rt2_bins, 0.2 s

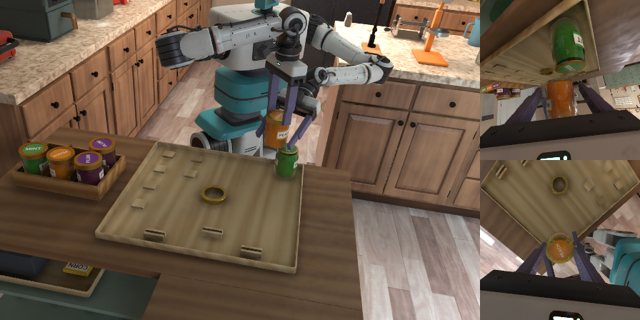R 409 -200 1115, 0 0 -100, -99 14 0, 70. L 411 -204 1039, 30 -83 -47, 94 34 0, 95. Base. Camera 1176 -938 1636, -66 52 -54, 58 81 8

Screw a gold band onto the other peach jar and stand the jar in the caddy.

0 128 128 128 128 128 128 134 128 127 128 128 128 128 66 128 128 128
